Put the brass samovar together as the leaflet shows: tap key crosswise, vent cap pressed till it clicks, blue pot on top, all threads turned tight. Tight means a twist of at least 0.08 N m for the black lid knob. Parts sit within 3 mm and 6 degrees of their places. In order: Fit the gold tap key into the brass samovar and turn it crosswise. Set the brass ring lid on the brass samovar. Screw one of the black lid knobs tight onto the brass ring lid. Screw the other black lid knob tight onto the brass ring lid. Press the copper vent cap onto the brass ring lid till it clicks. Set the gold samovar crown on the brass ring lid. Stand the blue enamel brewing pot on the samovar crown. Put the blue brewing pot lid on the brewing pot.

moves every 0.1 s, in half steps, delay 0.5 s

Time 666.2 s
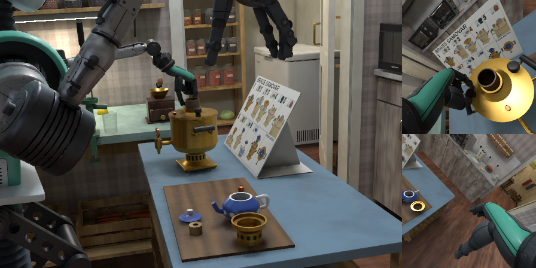C515 R519520436500600500591500541096t515488623i521606624m504606625r487607622l472604602e452536395 L487583662500600500405500470001t503465624i526440626m507456569r490459562l478460556e382542633

Lt512507500i490493500
Lt514507500i486494500
Lt511502499i490498499
Lt506496499i495505499
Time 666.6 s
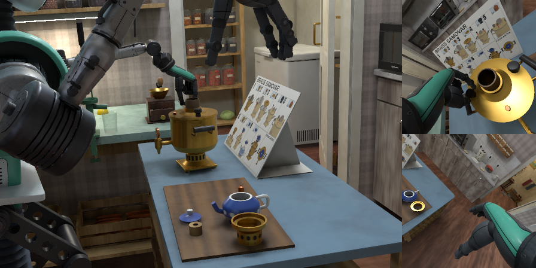C515 R519520436500600500591500541096t515488623i521606624m504606625r487607622l472604602e452536395 L487584662500600500405500470004t499466624i530438626m507456569r490459562l478460556e382542633

Lt502489498i499511498
Lt501488498i501513498
Lt498490498
Li503511498
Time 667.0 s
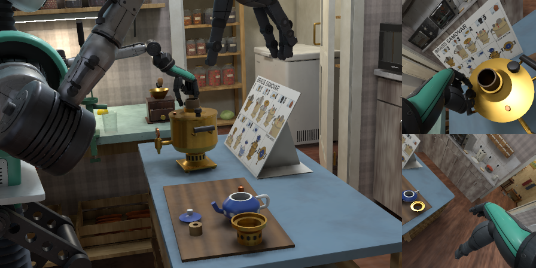C515 R519520436500600500591500541096t515488623i521606624m504606625r487607622l472604602e452536395 L487584662500600500405500470014t514473624i516432625m507456569r490459562l478460556e382542633

Lt497490497i504511497
Lt496489498i504512497
Lt496488498i504512497
Lt497487498i504512497
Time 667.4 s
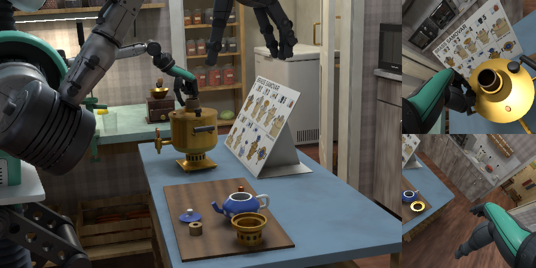C515 R519520436500600500591500541096t515488623i521606624m504606625r487607622l472604602e452536395 L487583662500600500405500470008t515469624i515435625m507456569r490459562l478460556e382542633

Lt498486498i503512497
Li502512497
Lt502487498i500512497
Lt497500500i503500500
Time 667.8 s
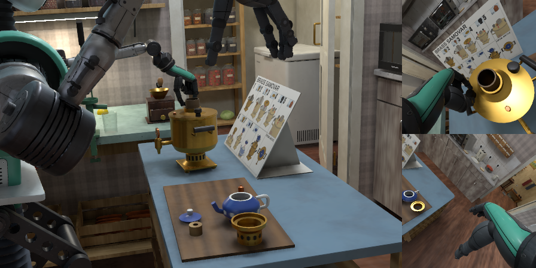C515 R519520436500600500591500541096t515488623i521606624m504606625r487607622l472604602e452536395 L487583662500600500405500470007t509468624i520437626m507456569r490459562l478460556e382542633

Lt495502500i504497500
Lt496504500i503496500
Lt502506500i499494500
Lt509508500i492493500
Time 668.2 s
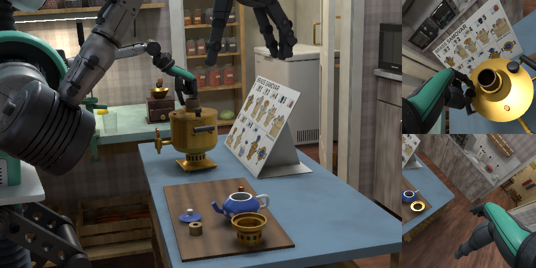C515 R519520436500600500591500541096t515488623i521606624m504606625r487607622l472604602e452536395 L487583662500600500405500470000t503463624i527441625m507456569r490459562l478460556e382542633

Lt514507500i487493500
Lt513504500i488497500
Lt508498499i493502499
Lt503491498i498509498
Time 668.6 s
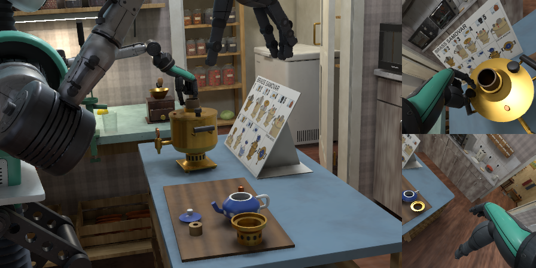C515 R519520436500600500591500541096t515488623i521606624m504606625r487607622l472604602e452536395 L487584662500600500405500470005t499467624i530437625m507456569r490459562l478460556e382542633

Lt501488498i500513498
Lt498490498i501512498
Lt498491498i502511498
Lt497490497i503511497
